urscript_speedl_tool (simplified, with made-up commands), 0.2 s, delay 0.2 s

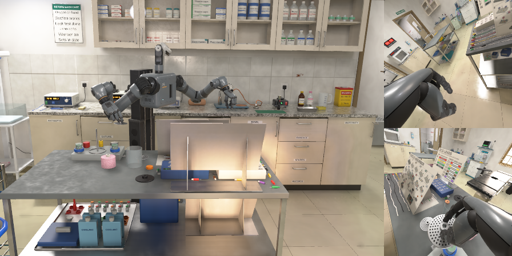R -433 428 1897, 30 92 26, 54 6 -84, 7, tips 18 30 123, 25 62 125, 6 45 64, -14 43 57. L 304 434 2477, 1 100 0, -72 1 70, 12, tips 17 -27 123, 25 -66 125, 6 -44 75, -13 -40 67. Base. Camera 656, 0 24 97, 100 -2 0

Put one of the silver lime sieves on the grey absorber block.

right: speedl(in_tool([-0.206, -0.068, -0.079, -0.19, 0.13, 0.47]), a=5)
right: rq_move(255)
right: set_thumb([0.000, 0.000, 0.000])
right: set_index([0.000, 0.000, 0.000])
right: set_middle([0.000, 0.000, 0.000])
right: set_ring([-0.001, -0.005, 0.008])
left: speedl(in_tool([0.000, 0.000, 0.000, 0.00, 0.00, 0.00]), a=5)
left: rq_move(223)
left: set_thumb([0.000, 0.000, 0.000])
left: set_index([0.000, 0.000, 0.000])
left: set_middle([0.000, 0.000, 0.000])
left: set_ring([0.000, 0.000, 0.000])
set_base([0.000, 0.000, 0.00])
